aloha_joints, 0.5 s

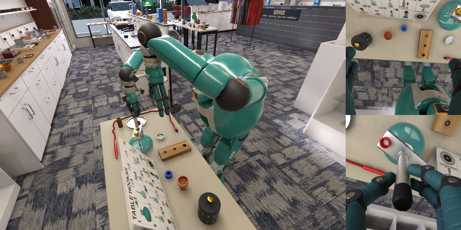R joints 110 49 -87 85 104 -82 -53, 527 -105 286, 1 0 -100, -36 93 0, 14, tips 0 -19 145, 12 13 146, -12 12 146. L joints 113 59 -57 88 -71 116 -29, 463 170 493, -1 0 -100, 0 -100 0, 126, tips 0 75 145, 12 -74 147, -12 -74 147. Torso joints 463. Base. Camera 615 698 818, -30 -76 -58, -92 40 -4
[1.968, 1.027, -0.994, 1.527, -1.245, 2.017, -0.509, 1.00, 0.000, 0.075, 0.145, 0.012, -0.074, 0.147, -0.012, -0.074, 0.147, 1.918, 0.849, -1.524, 1.490, 1.813, -1.436, -0.921, 0.11, 0.000, -0.019, 0.145, 0.012, 0.013, 0.146, -0.012, 0.012, 0.146, 0.463, 0.000, 0.000, 0.000]

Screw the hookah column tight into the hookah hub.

[1.976, 1.029, -0.990, 1.530, -1.242, 2.021, -0.505, 1.00, 0.000, 0.075, 0.145, 0.012, -0.074, 0.147, -0.012, -0.074, 0.147, 1.997, 0.861, -1.636, 1.513, 1.880, -1.366, 0.225, 0.00, 0.000, 0.001, 0.137, 0.012, -0.002, 0.140, -0.012, -0.004, 0.140, 0.462, 0.000, 0.000, 0.000]
